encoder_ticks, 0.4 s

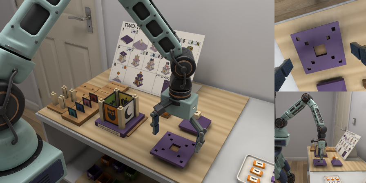R joints 8 42 -29 110 34 37 -59, 423 -238 865, -1 1 -100, 0 100 1, 138. Torso joints 389. Base. Camera -156 -507 1447, 69 50 -53, 57 -82 -3
2139,2527,1715,3302,2432,2469,1378,138,389,0,0,2048

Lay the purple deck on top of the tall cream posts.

2146,2538,1728,3309,2443,2443,1368,138,389,0,0,2048
